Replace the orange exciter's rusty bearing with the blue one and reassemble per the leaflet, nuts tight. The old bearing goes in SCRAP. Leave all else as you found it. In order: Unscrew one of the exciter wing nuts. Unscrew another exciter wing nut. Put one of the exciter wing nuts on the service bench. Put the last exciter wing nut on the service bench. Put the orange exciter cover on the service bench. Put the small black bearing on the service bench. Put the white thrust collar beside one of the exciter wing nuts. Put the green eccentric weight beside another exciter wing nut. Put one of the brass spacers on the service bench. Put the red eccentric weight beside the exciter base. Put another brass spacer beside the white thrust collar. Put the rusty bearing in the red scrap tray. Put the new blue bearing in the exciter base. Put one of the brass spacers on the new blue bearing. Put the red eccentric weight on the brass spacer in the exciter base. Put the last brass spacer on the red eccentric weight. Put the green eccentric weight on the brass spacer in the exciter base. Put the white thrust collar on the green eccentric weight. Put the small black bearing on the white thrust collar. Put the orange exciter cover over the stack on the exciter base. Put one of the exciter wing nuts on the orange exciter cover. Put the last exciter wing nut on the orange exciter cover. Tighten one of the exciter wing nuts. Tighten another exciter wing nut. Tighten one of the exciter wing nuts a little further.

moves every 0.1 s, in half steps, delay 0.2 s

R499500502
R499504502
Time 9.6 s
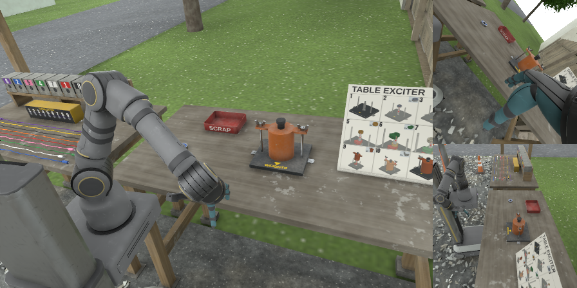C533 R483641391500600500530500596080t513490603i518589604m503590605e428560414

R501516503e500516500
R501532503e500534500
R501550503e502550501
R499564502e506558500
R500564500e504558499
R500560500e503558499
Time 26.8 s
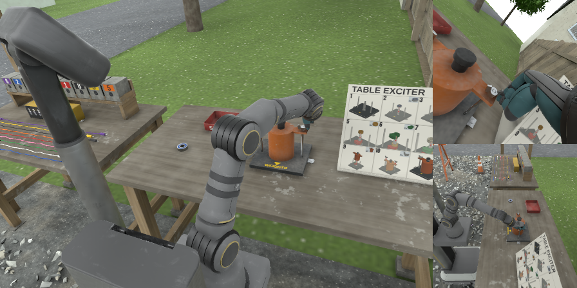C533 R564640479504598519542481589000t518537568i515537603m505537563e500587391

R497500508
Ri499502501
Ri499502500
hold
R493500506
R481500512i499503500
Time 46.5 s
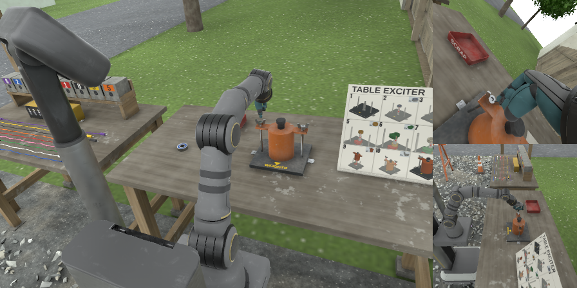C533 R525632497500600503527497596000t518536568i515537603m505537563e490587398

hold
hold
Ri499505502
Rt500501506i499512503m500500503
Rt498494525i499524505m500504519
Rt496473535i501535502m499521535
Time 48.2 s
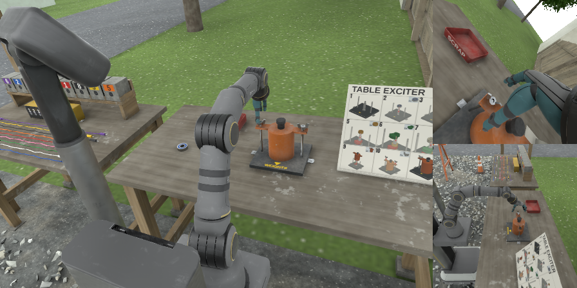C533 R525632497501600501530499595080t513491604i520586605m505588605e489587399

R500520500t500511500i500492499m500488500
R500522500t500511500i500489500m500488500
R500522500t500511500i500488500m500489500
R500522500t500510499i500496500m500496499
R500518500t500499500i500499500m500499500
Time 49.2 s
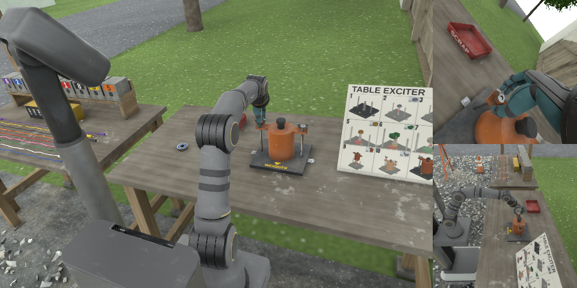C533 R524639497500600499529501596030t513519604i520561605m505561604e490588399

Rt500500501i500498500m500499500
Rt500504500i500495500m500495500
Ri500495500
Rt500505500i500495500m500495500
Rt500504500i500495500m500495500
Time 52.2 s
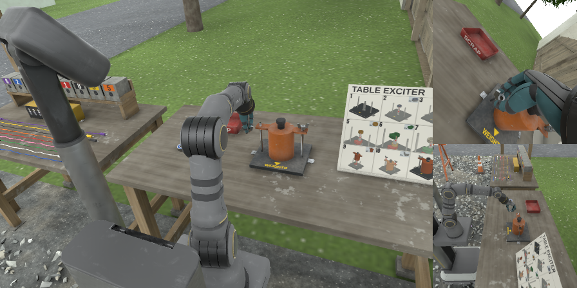C533 R510640484500600500534500594012t513526605i520550606m505551605e483581384

R439604446500508500500
R453606459497508501500
R467602473499508502500t501505499
R482588485
R492570493
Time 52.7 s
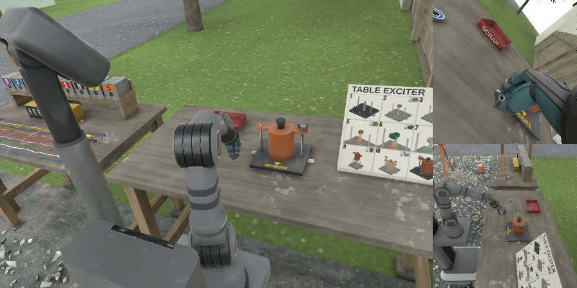C533 R496659472500600500540500592012t513526604i520550606m505551605e480580376

R497548497
R501534498
R502518501
R502510501
hold
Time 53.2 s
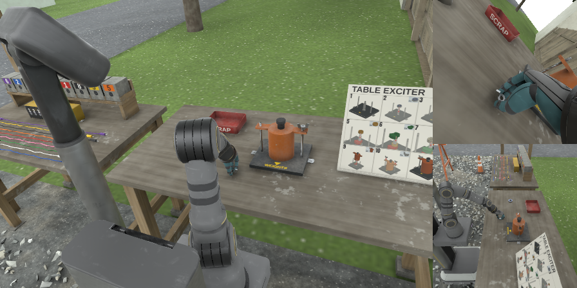C533 R493673470499600500542500591012t513526604i520550606m505551605e480581382

hold
hold
Rt500504499m500498499
Rt500501500i500499500m500499500
Rt500499500i500501500m500501500
Rt500499500i500502500m500502500
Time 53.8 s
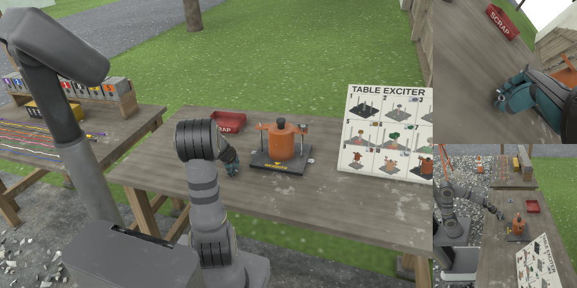C533 R493674470499600500542500591012t513526604i520550606m505551605e480581382

Rt500498500i500503500m500502500
Rt500498500i500503500m500503500
Rt500495500i500508500m500506500
Rt500494500i500509500m500507500
Rt500494500i500508500m500504500
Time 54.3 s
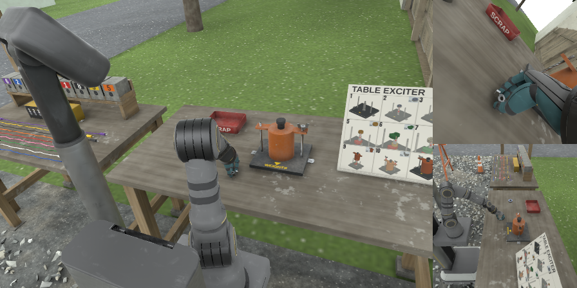C533 R493674470499600500542500591017t513523604i520552605m505553605e480581382

Rm500502500
R502496501t500494500i500505500m500504500
R502476501t500496500i500505500m500505500
R503448503t500499500i500503500
R508416514500498500500t500502500i500499500m500501500
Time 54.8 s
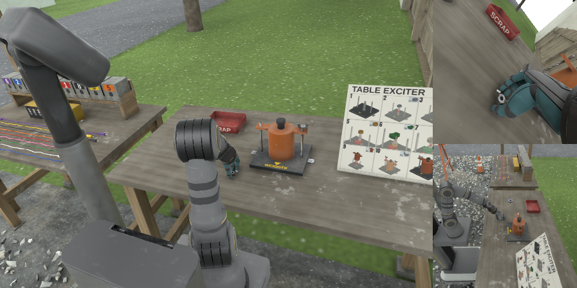C533 R493674470499600500542501591033t513515604i520563605m505560605e480581382

R516390527500496500500i500497500m500499500
R529378536500492500500
R546374542500490500500
R568382542500490500500
R585392542500490500500
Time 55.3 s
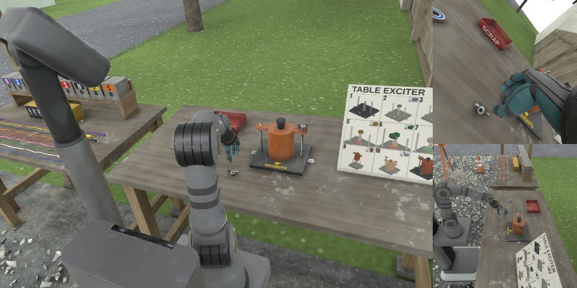C533 R496656474499600500540500592033t513516604i520562605m505562605e480580377

R601406537500490500500
R613416535501490498500
R626430529501490498500
R632442525501490498500
R638456519500490500500
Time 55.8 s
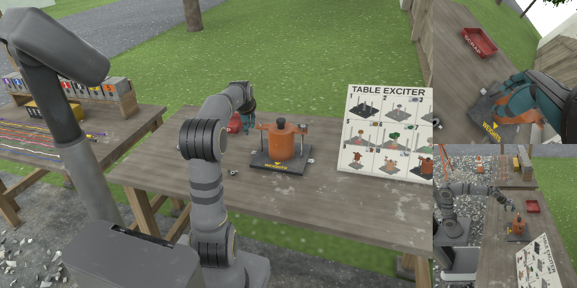C533 R514635482499600500533501594032t513517604i520562605m505562605e483581382

R641466515502492501500
R645480506502492501500e560540562
R642496496503492499500
R626516482501490498500
R604534472501492498500
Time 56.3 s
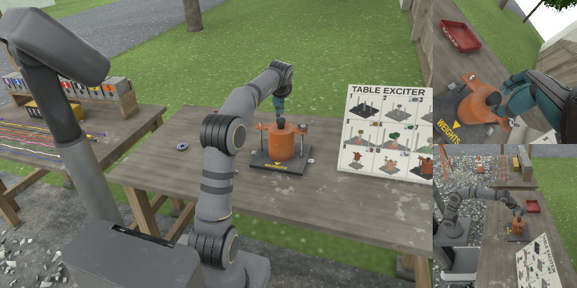C533 R546627486499600500527501596032t513517604i520562605m505562605e496588397

R570550470
R539556476
R516554487
R505542493
R501528498
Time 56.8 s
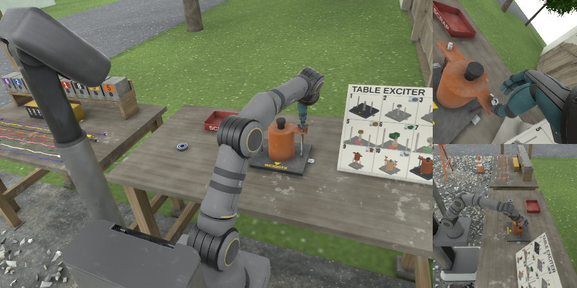C533 R560635481499600500523500597032t513517604i520562605m505562605e502592399

hold
hold
hold
R500498500500498500500
hold
hold
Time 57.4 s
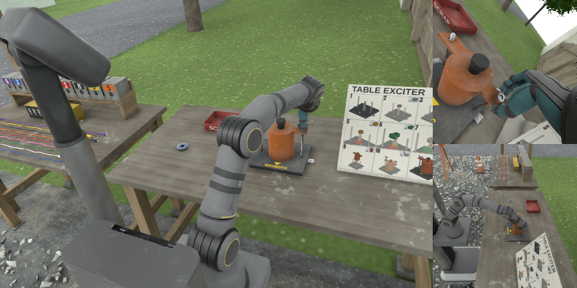C533 R560640481500600500523500597032t513517604i520562605m505562605e502591398

hold
Rt500505500i500495500m500496500
hold
Ri500495500m500495500
Rt500504500i500495500m500496500
Rt500504500i500495500m500496500
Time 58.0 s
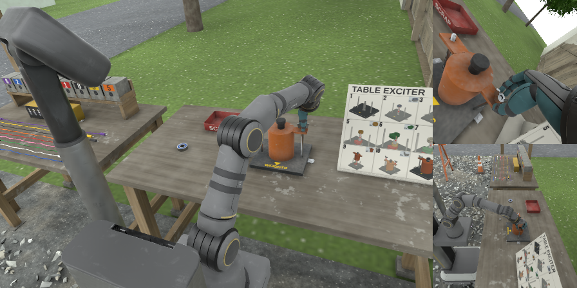C533 R560640481500600500523500597025t513520604i520557605m505558605e502591398

Rt500504500i500495500m500495500
Rt500504500i500495500m500495500
Rt500505500i500495500m500495500
Rt499500500i500500499m500495500
Rt500499499i500500499m500497500
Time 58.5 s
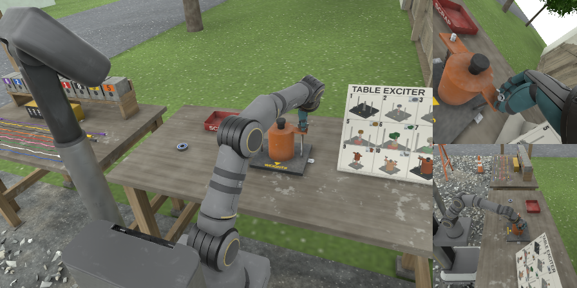C533 R560639481500600500523500597014t513525605i520551606m505551605e502591398

Rt501506498i499495499m500499499
Rt501511497i499493499m500498498
hold
Rt501509498m500497499
Rm500497499
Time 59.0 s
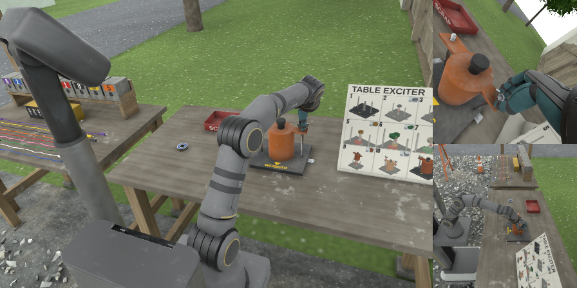C533 R560640481500600500523500597011t513526604i520551606m505549605e502591398

hold
hold
R502490501t501507498m500498499
R500478500i499495498
R501466498t501506499
R501462492500502500500t502505499m500499499
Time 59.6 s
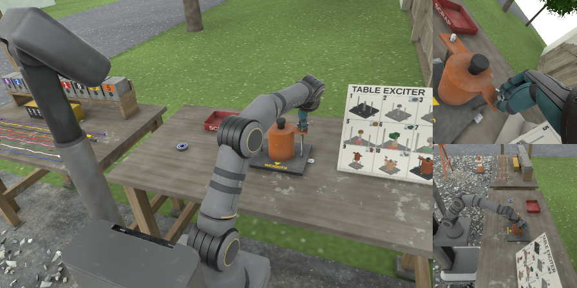C533 R560639481500600500523500597011t512526604i520551606m505549605e502591398

R505472474500504500500
R510488450500506500500i499496499
R516514421500508500500m500499500
R519534401500510500500
R520554388500512500500
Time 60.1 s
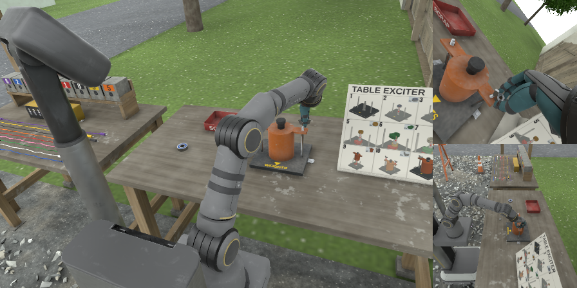C533 R561634476500600500525500597012t513525605i520551606m505550605e501590396

R520564386500512500500
R520574388499512502500
R518582392499512502500t501506498
R518590398497512501500t501507498m500498499
R515596406498512499500
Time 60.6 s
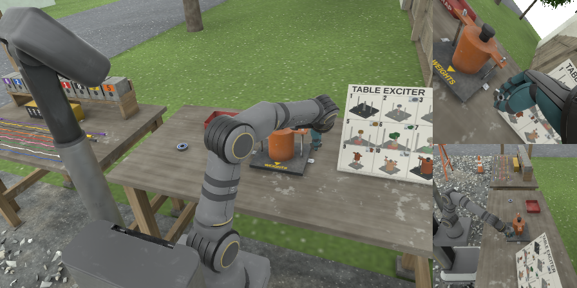C533 R565646454500600501532499595012t513526605i520551606m505550605e497584385

R514602422498512499500
R511600440500512500500
R507588464
R504572482
R502552494
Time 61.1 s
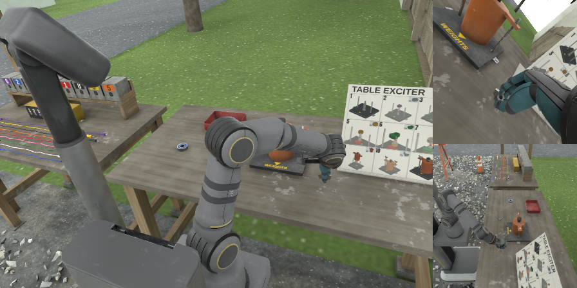C533 R568665437500600501540499591011t513526604i520551606m505550605e497583381

R501536498
R500520500
hold
hold
hold
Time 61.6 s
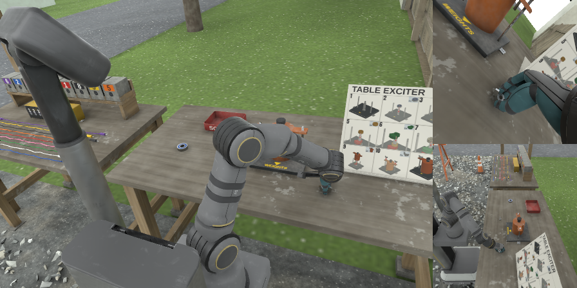C533 R568674435500600501541499591011t513526604i520551606m505550605e501584382

R502500501
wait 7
Rt500506499
Rt500503500i500498500m500499500
Rt501500500i500501500m500501500
Rt500499500
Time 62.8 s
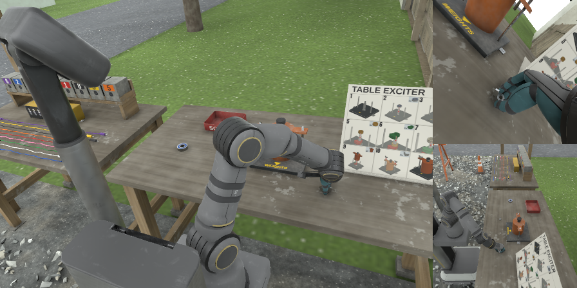C533 R568674435500600501541500591012t513526605i520551606m505550605e501585382

Rt500498500i500502500m500502500
Rt500498500i500502500m500502500
Rt500496500i500504500m500504500
Rt500494499i500508499m500506500
Rt500494499i499508499
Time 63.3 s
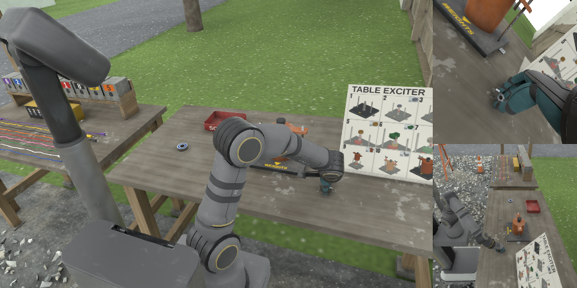C533 R568674435500600501541500591016t513524605i520553606m505552605e501585382

Rt500496500i499503500
Rt500499500i500501500m500503500
R500486500m500503500
R500466500
R495438509t500495500i500506500m500507500
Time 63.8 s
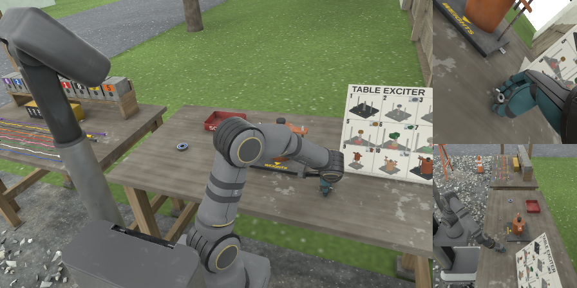C533 R568674435500600501541500591028t513518604i520560605m506559605e501585382

R490412522t500489500i500512500m500512500
R480396542
R472392558
R464398574500502500500
R460404586
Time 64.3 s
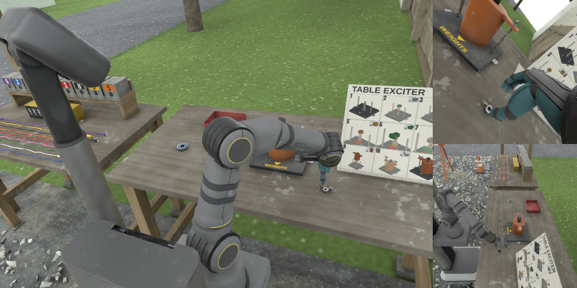C533 R565657441500600501541500591050t512508604i520571605m506571605e494582379

R455410594
R454416598
R450424601500500500500
R449430605
R448436609
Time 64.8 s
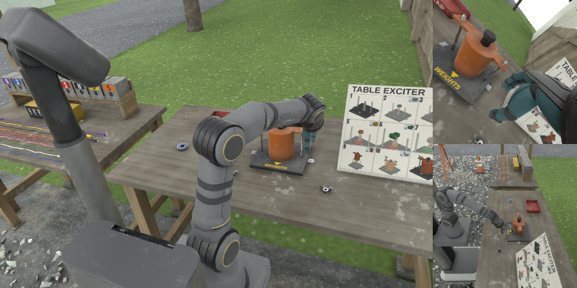C533 R557641457500600500542500591052t513507604i520572605m506572605e491581380

R447442610
R448454607
R454470598
R462492580
R472518560
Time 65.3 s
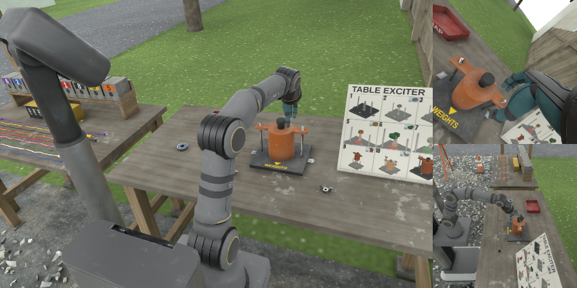C533 R547629479500600500542500591052t513507604i520572605m506572605e492584389

R484538537
R491550518
R498550506
R500542500
R500530500
